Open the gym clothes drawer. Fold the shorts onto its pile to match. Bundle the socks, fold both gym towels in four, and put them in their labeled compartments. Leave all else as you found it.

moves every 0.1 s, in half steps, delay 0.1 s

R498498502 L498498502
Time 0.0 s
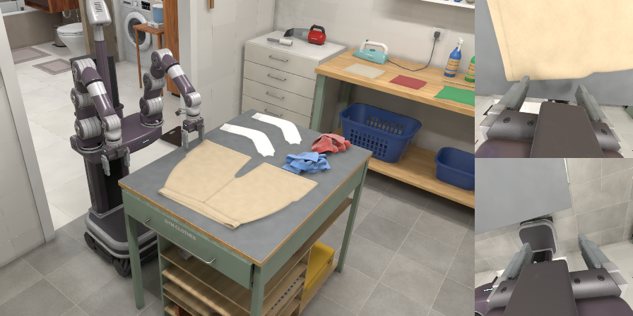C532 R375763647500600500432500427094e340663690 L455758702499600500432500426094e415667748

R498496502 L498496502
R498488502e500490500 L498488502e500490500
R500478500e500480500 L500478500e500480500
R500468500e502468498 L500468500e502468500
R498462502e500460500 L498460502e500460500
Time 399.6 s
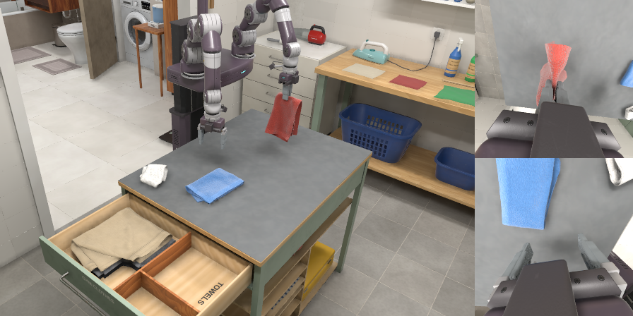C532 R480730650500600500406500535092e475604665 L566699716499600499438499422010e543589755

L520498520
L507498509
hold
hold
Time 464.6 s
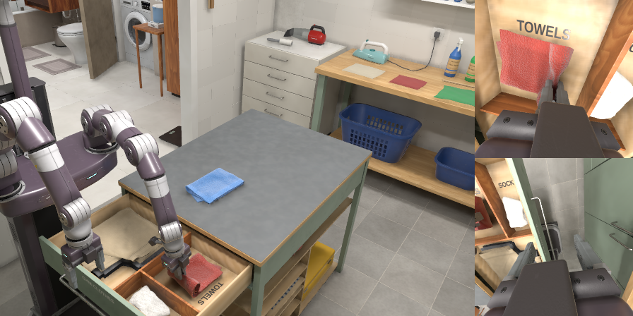C532 R399733463500600500438500422078e365620489 L458785512509599511439514422010e429669536

L487526485491500507500
L487524487491500507500
L487522487491500507500
L489518489492500505500
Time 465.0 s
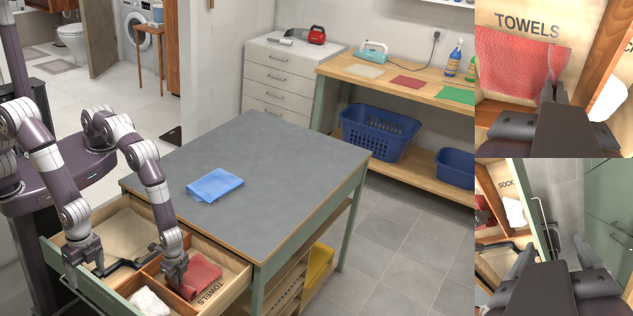C532 R399733463500600500438500422078e365620489 L455791509504600505439506421010e429675536

L491514491494500505500
L493510495
L496506498496500502500
hold
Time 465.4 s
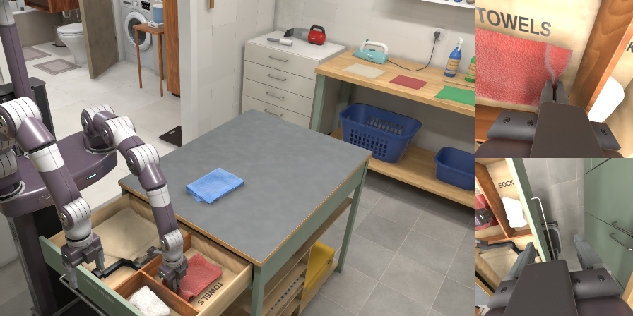C532 R399733463500600500438500422078e365620489 L453794507501600501439501421009e429678536

hold
hold
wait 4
L498498500500500500510
L498498498500500500517
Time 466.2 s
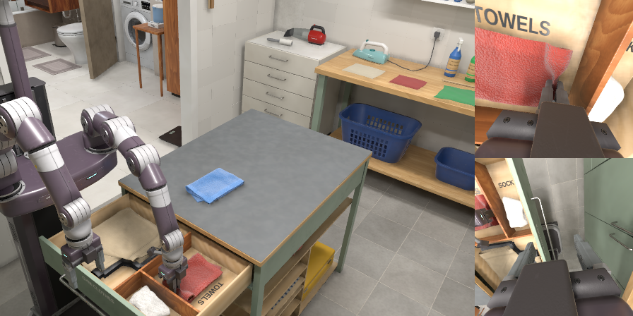C532 R399733463500600500438500422078e365620489 L453795507500600500439500421009e429678536

L496496496
L496492496
L496486498
L498480500
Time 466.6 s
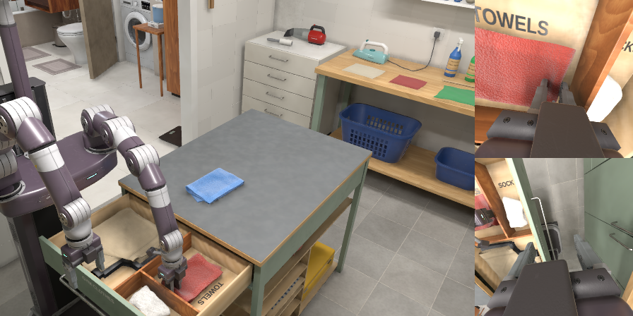C532 R399733463500600500438500422078e365620489 L453794506500600500439500421026e429678535

L498474500
L498468500500500500503
L498464502
L500458502500500500507
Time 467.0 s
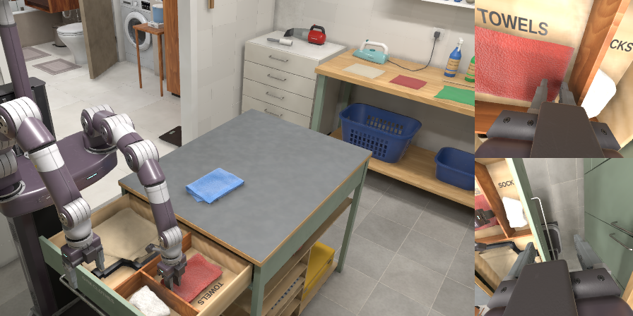C532 R399733463500600500438500422078e365620489 L452790506500600500439500421030e429673535

L505448508
L509438511500500500507
L516430517
L522428522500500500506
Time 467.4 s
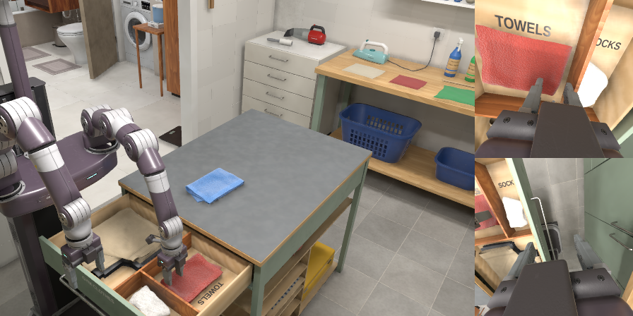C532 R399733463500600500438500422078e365620489 L453779507500600500439500421044e429663537

L527432526
L527442528502500500505
L533448531
L538452537502500502505
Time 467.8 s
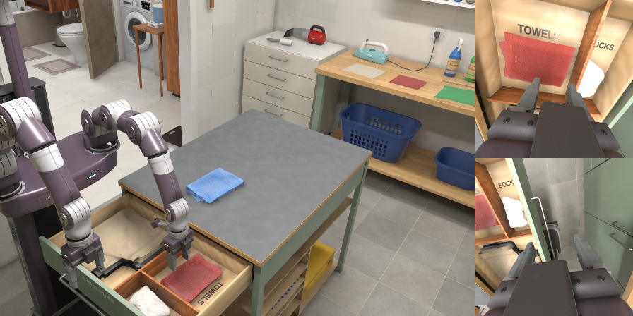C532 R399733463500600500438500422078e365620489 L459765511501600500439500421055e430651542

L544456540
L546462544500500500500
L538472539
L527480528
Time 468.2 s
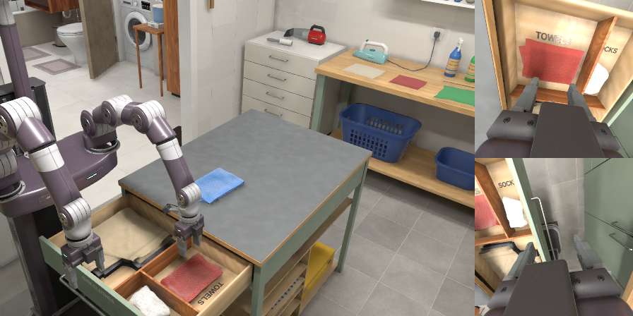C532 R399733463500600500438500422078e365620489 L468757519500600500439500421060e434645549

L513490513
L504496504502500500503
hold
hold
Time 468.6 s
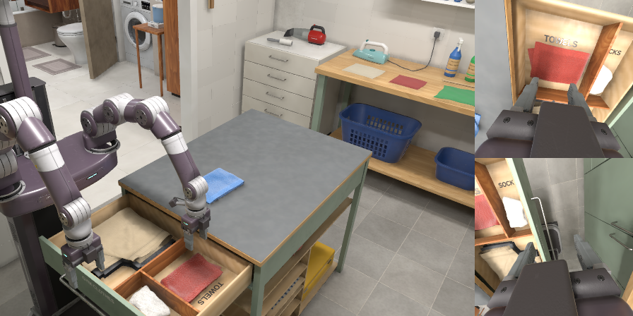C532 R399733463500600500438500422078e365620489 L472754523500600500439500421063e436644552

L498498502
hold
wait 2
L503490516
L509480533
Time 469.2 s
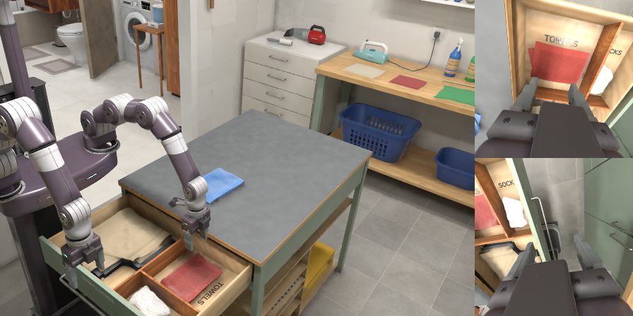C532 R399733463500600500438500422078e365620489 L472754523500600501439500421063e436644551

L513468551
L516464563
L519462569
L519466573
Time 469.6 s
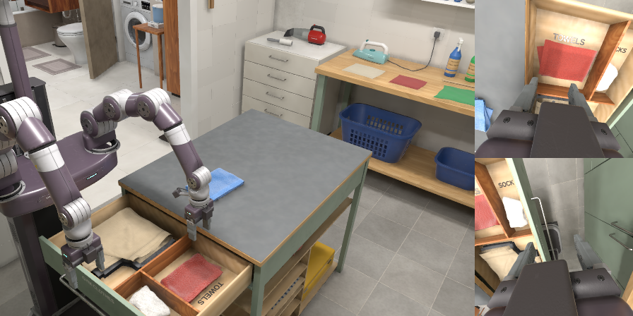C532 R399733463500600500438500422078e365620489 L474749532500600500438500421063e437638558

L517470573
L517474571
L517476573
L515482575
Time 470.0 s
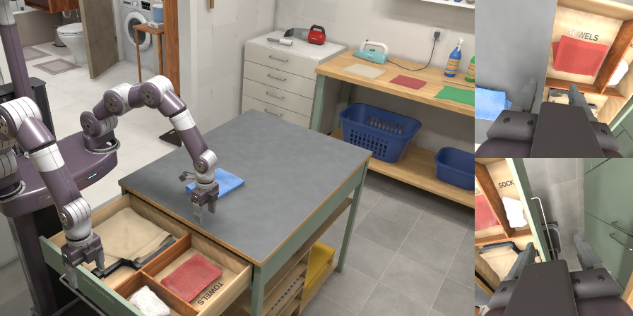C532 R399733463500600500438500422078e365620489 L478743547500600500438500421063e438632568

L513484575
L513484575
L513484575
L511486575
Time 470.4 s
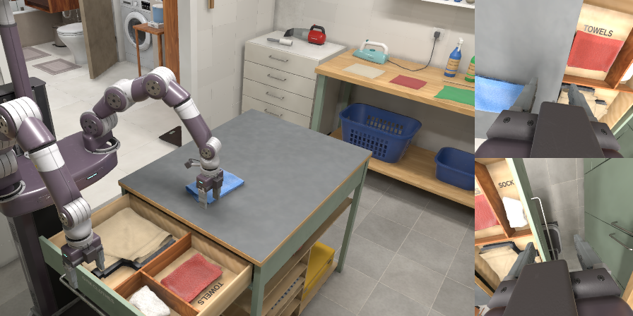C532 R399733463500600500438500422078e365620489 L482739563500600500438500421063e439628577

L511486577
L511488577
L512490579
L512490579
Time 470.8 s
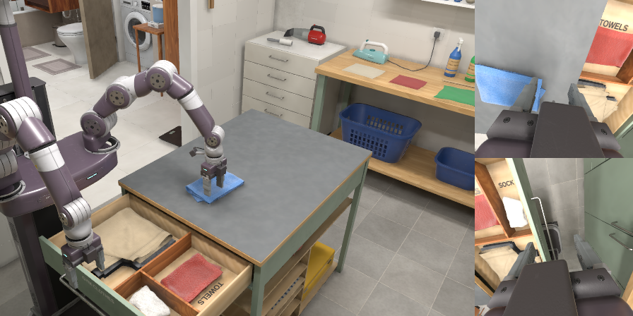C532 R399733463500600500438500422078e365620489 L485737579500600500438500421063e440627587

L510492579
L507494578
L506496564
L504496544
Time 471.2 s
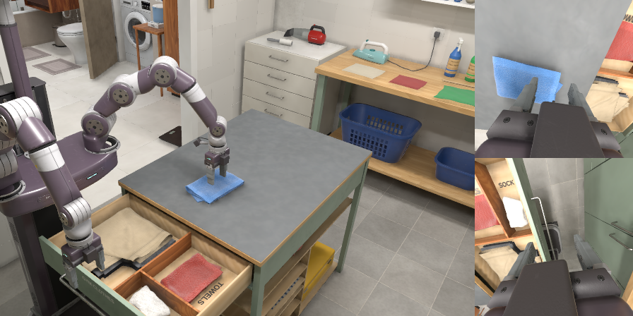C532 R399733463500600500438500422078e365620489 L487736595500600500438500421063e440626596

L500498522
hold
hold
hold
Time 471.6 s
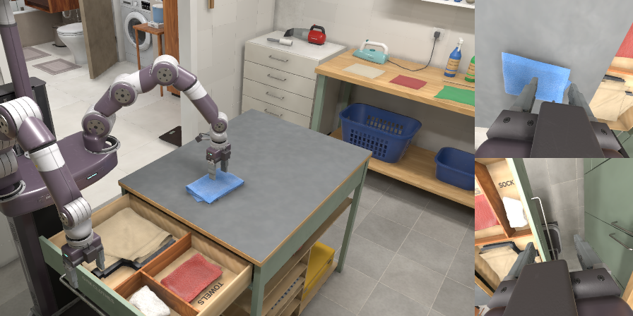C532 R399733463500600500438500422078e365620489 L488736601500600500439500421063e441627599

hold
hold
L496496498
hold
hold
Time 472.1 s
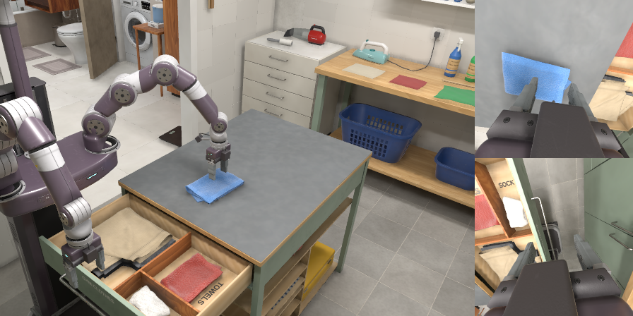C532 R399733463500600500438500422078e365620489 L488735601500600500439500421063e440627599

hold
L498498502500492500500
L501498506500482500500
L501498512500472500500
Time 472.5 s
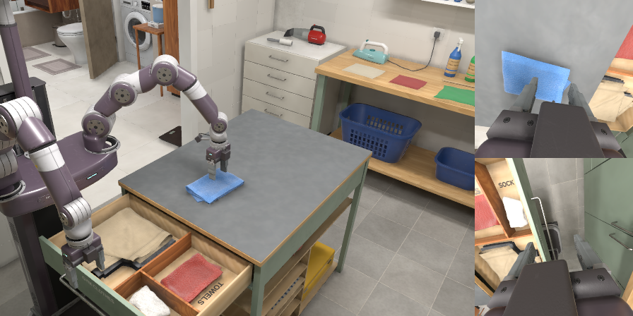C532 R399733463500600500438500422078e365620489 L488735601500600500442500419063e440627599

L502498516500466500500
L502498516500464498500
L503498514500464498500
L503498514500462500500
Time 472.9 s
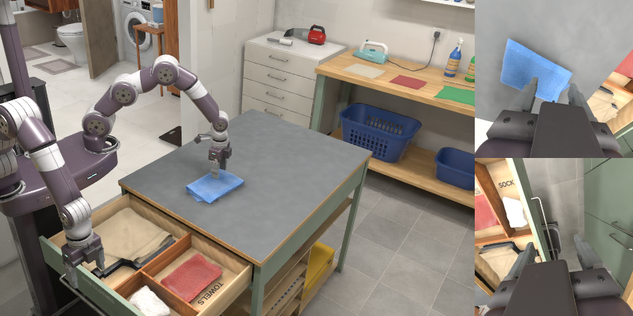C532 R399733463500600500438500422078e365620489 L489735604500600500463500407063e441627601

L502498516500462500500
L502498516500464500500
L501498514500464500500
L501500514500462500500
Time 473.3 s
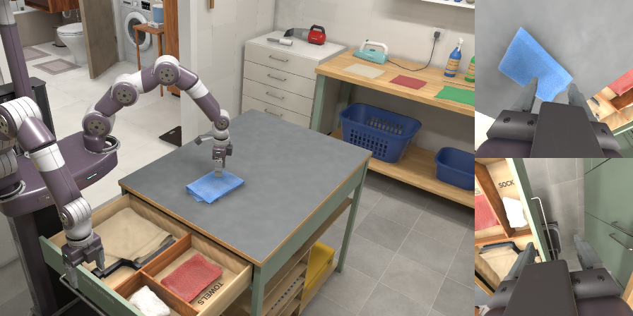C532 R399733463500600500438500422078e365620489 L490736607500600500489500401063e441628603

L501500514500462498500
L501500514500464498500
L501498514500464500500
L501500514500464500500
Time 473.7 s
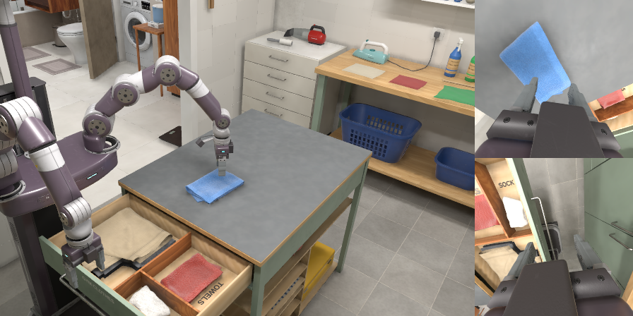C532 R399733463500600500438500422078e365620489 L491736610500600500516500401063e442629605

L503500514500464500500
L501500514500462500500
L501498514500462498500
L501500514500464498500
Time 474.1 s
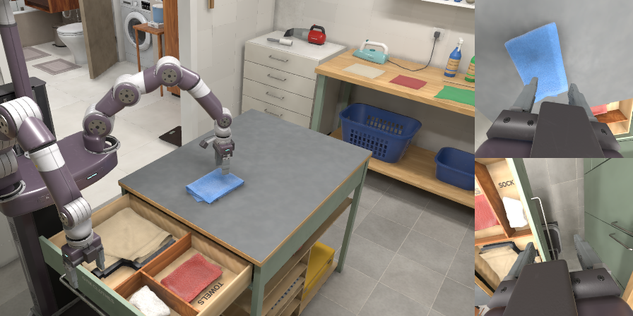C532 R400733463500600500438500422078e365620489 L492737613500600500543500410063e442630606

L501500514500464500500
L501502514500464500500
L501502514500464500500
L501502514500464500500
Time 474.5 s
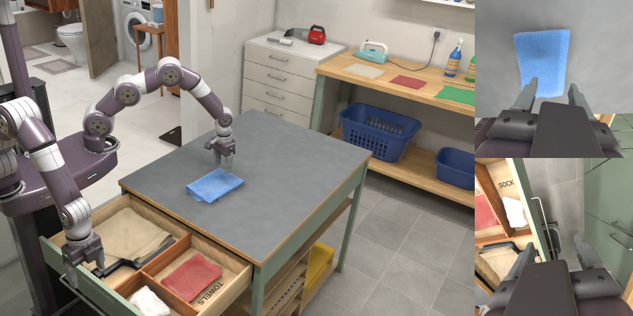C532 R399733463500600500438500422078e365620489 L493737616500600500565500424063e443631608

L501502514500462500500
L501504514502462498500
L501504514502464498500
L501504512500464500500
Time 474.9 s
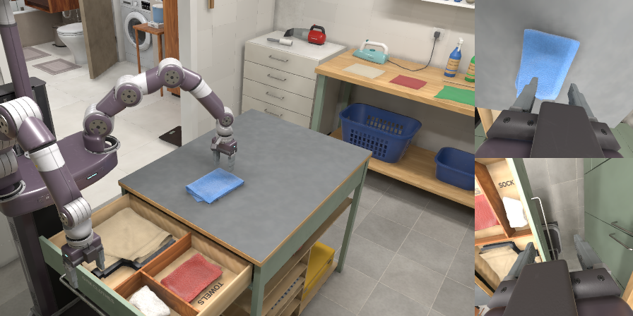C532 R399733463500600500438500422078e365620489 L493738619500600500583500445063e444633610

L499504512500464500500
L501504512500464500500
L501504512500464500500
L499506512500464498500
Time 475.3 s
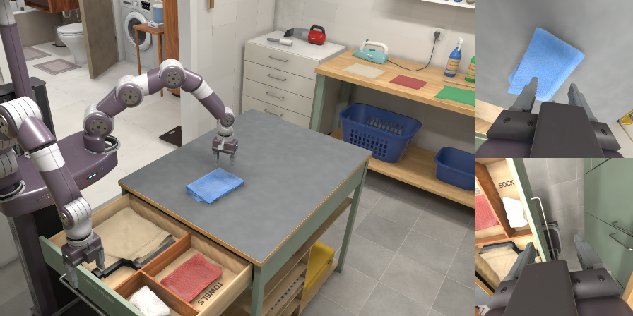C532 R399733463500600500438500422078e365620489 L494740622500600500595500468063e444634611

L499506512500462498500
L499506510500462500500
L501506510500464500500
L501506510500464500500
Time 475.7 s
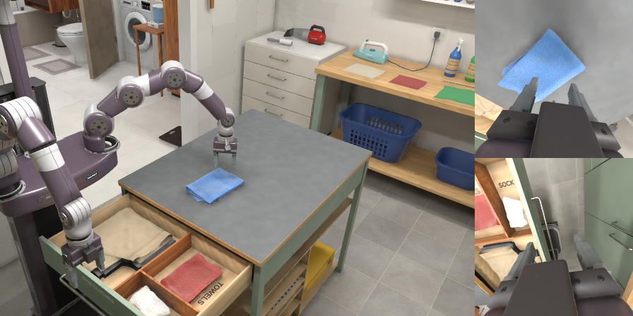C532 R399733463500600500438500422078e365620489 L495742624500600500600500496063e445636613

L501508508500464498500
L499508508500464498500
L499508508500464500500
L499510508500462500500
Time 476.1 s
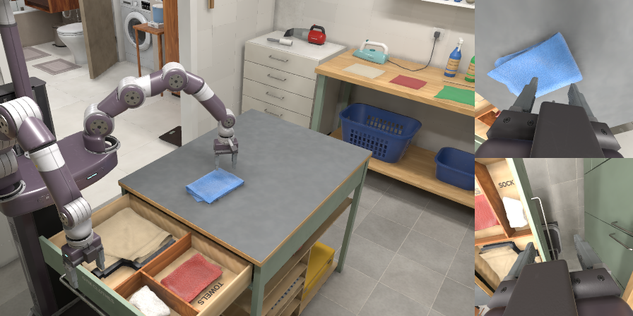C532 R399733463500600500438500422078e365620489 L495744626500600500598500522063e446638614

L499510508500462500500
L499512508500464500500
L499512508502464500500
L499512508502464498500
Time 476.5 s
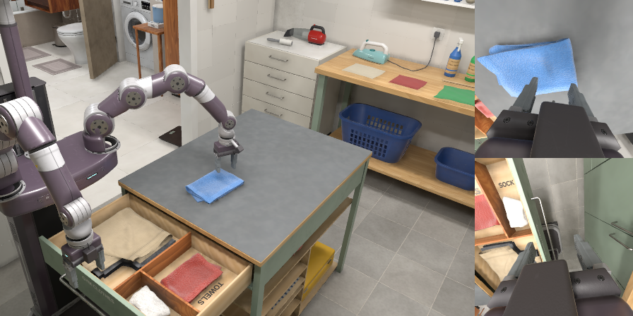C532 R399733463500600500438500422078e365620489 L495747628500600500588501548063e447641615

L499512506500464498500
L499512506500464500500
L499512506500464500500
L498510504500472498500
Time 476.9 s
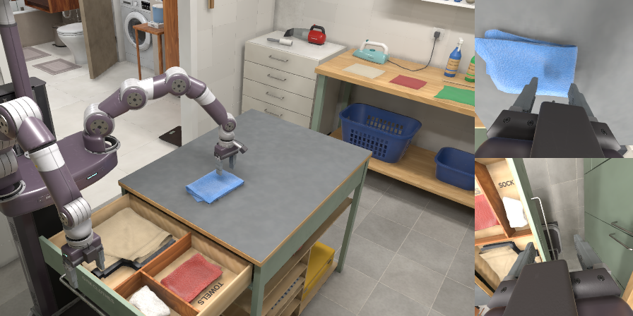C532 R399733463500600500438500422078e365620489 L496750630500600500572500569063e448643616

L498508502500480498500
L498502502500490500500
hold
hold
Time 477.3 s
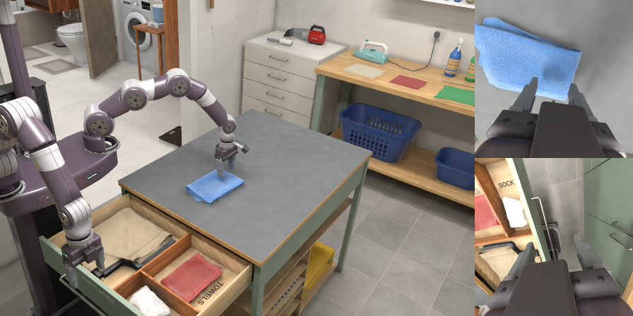C532 R399733463500600500438500422078e365620489 L496751630500600500563500578063e448645617

hold
L494508499
L492520497
L490528497
L490532499
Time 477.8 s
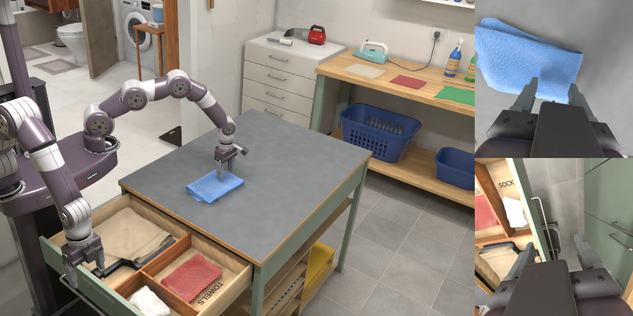C532 R399733463500600500438500422078e365620489 L495754630500600500563500578063e449646617

L494532499
L496526498
L498522500
L496520500
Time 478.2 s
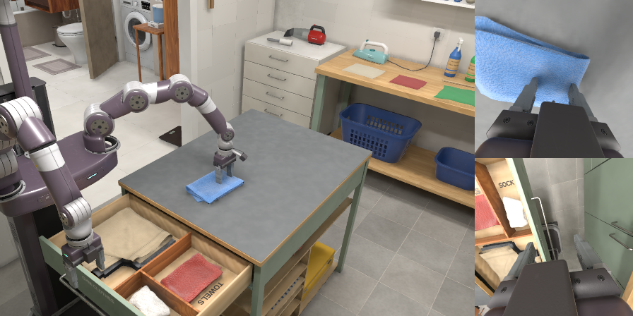C532 R400733463500600500438500422078e365620489 L494761630500600500563500578063e450650618

L496514500
L496510500
hold
hold
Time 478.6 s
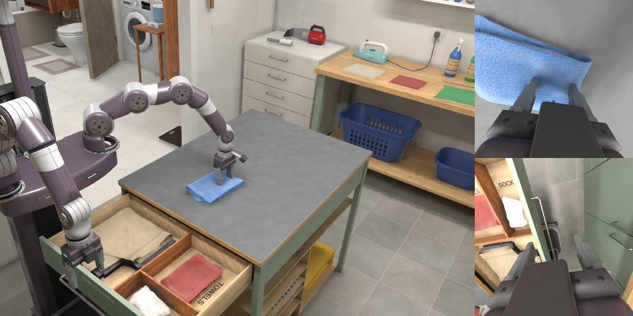C532 R399733463500600500438500422078e365620489 L494763630500600500563500578062e451653618

L498506500
L496504500
L496504500
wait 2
L496504500502500500495
hold
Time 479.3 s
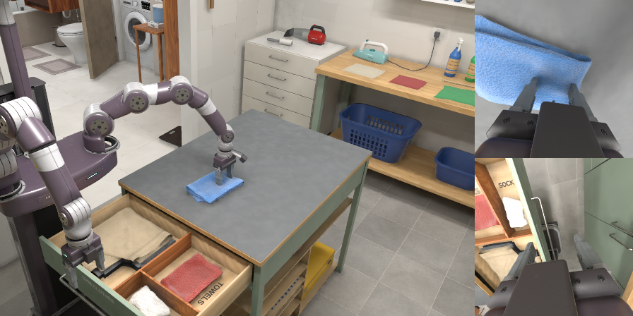C532 R399733463500600500438500422078e365620489 L494763630500600500563500578061e451652618

L498504500
hold
L498504500500500500493
hold
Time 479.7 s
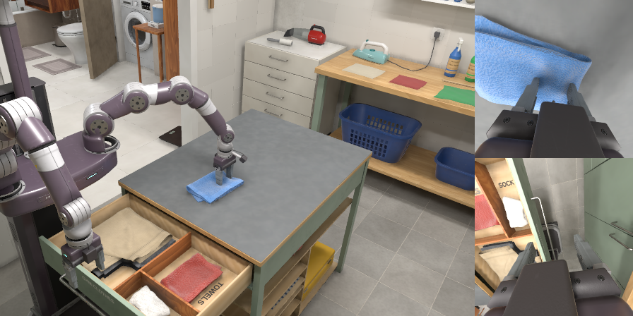C532 R399733463500600500438500422078e365620489 L494763630500600500563500578051e451652618

hold
hold
L498504500502500498494
hold
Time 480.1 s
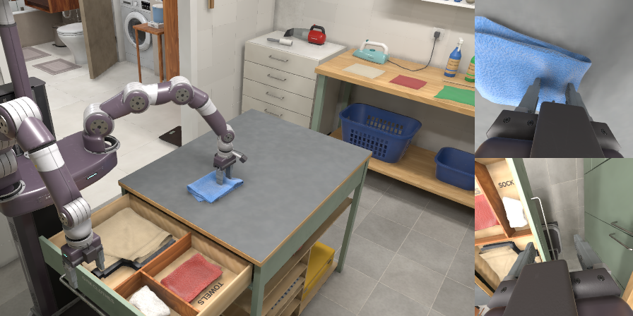C532 R399733463500600500438500422078e365620489 L494763630499600500563501578046e451653618

hold
hold
L498504500500500500493
hold
